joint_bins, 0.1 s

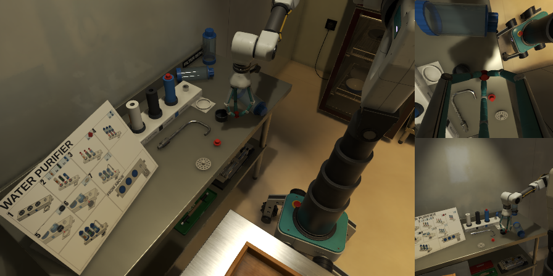R joints 76 35 -104 122 67 -78 -29, 435 -51 81, 1 0 -100, -50 86 0, 17, tips 0 -13 199, 14 8 200, -13 7 200. Torso joints 459. Base. Camera 208 786 884, 26 -62 -74, -92 -39 0

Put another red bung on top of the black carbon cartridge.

128 128 129 128 129 128 128 3 128 128 128 128 128 128 128 128 128 128 128 128 128
